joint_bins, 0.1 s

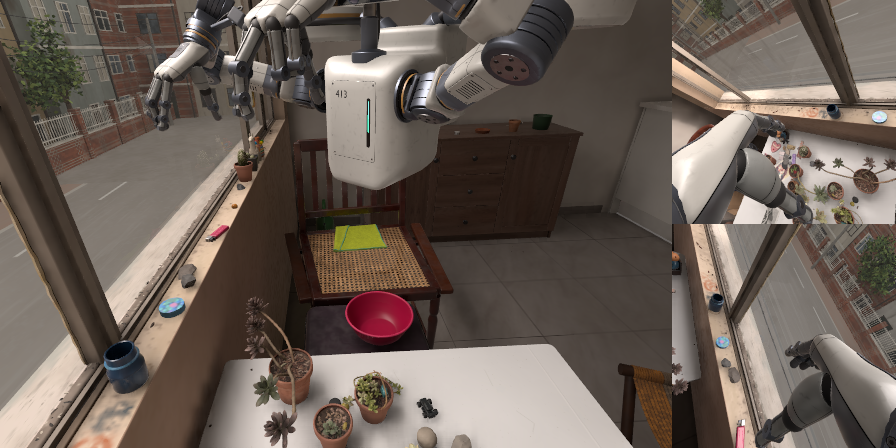R joints 111 52 -73 118 -97 98 -116, 417 -148 504, 0 0 -100, 100 0 0, 96, tips 15 -12 123, 20 106 124, 4 93 125, -13 99 122, -28 102 104. L joints 120 51 -77 100 87 -98 48, 451 189 564, 0 0 -100, -100 0 0, 96, tips 15 12 123, 23 -106 124, 6 -106 125, -10 -40 67, -21 -39 60. Torso joints 643. Camera 736 543 618, -65 -62 -45, -68 73 -3

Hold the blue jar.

128 128 128 128 128 128 128 191 128 128 128 128 128 128 129 120 116 129 118 110 130 111 114 128 128 128 128 128 128 128 255 128 128 128 128 128 128 128 128 128 128 128 128 128 128 128 128
